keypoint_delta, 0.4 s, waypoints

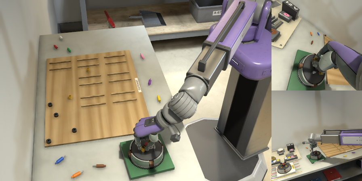R 31 895 708, 0 100 0, -99 0 13, 0, tips 15 39 122, 16 63 122, 7 32 70, -8 29 65, -16 31 56. Base. Camera 1847, 0 67 74, 100 0 0

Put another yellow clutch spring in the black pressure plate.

R500510500504501499495501500t501509496i501491498m500500500r500500499l501500502 B500500500
